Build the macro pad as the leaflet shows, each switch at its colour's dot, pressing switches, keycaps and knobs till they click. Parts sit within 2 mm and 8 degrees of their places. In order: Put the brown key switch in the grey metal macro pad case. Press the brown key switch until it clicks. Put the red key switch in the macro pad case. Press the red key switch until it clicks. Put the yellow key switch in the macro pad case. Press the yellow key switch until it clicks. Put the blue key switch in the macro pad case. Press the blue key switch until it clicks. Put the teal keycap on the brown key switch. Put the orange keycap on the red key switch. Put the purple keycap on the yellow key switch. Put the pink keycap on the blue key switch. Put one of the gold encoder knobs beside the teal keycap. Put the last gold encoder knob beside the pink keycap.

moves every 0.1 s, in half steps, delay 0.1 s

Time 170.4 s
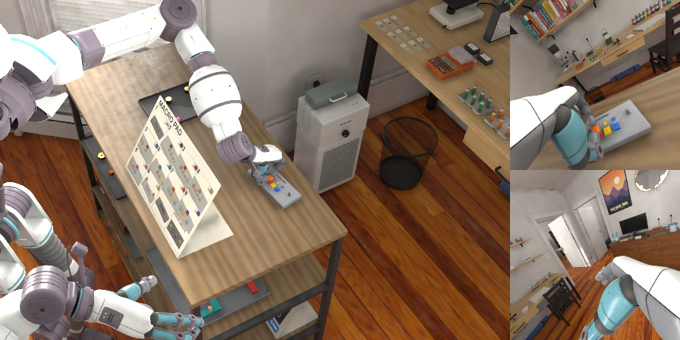C549 R467797417561558554569496427119t521486652i530630654m506630655e321827375 L523915602505600504426507433003t524460633i527427636m509445582e449809669

hold
L498504503
L496506505
L498508503
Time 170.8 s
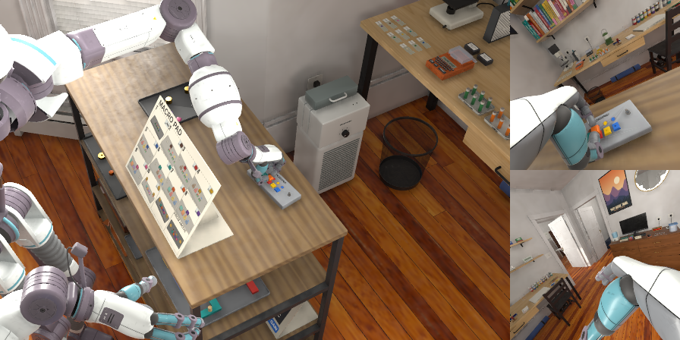C549 R467797417561558554569496427119t521486652i530630654m506630655e321827375 L523916602505600504426507433003t524460633i527427636m509445582e449809669

L499506502
L500508500
L500508500
L500508500
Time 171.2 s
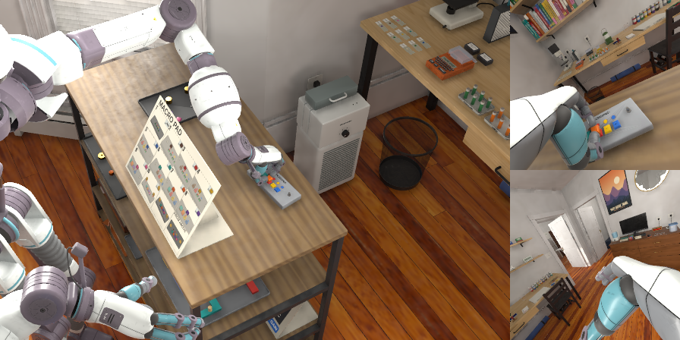C549 R467797417561558554569496427119t521486652i530630654m506630655e321827375 L523917602505600504426507433003t524460633i527427636m509445582e448810670

L500506500
L500504500
hold
hold
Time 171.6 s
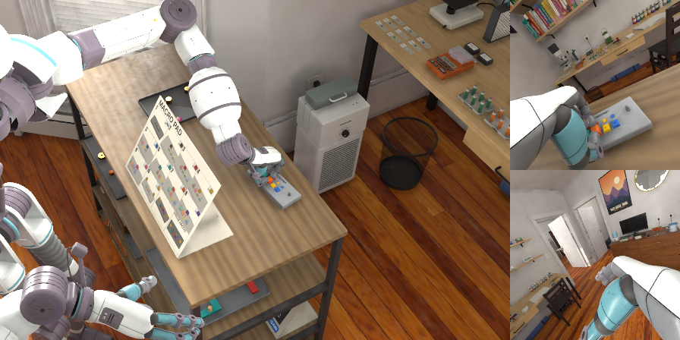C549 R467797417561558554569496427119t521486652i530630654m506630655e321827375 L523918602505600504426507433003t524460633i527427636m509445582e449810669

hold
hold
L500506500t500493498i501507497
L500510500t500490496i502510495m500499499
L500516500t501489495i502511494m500499498
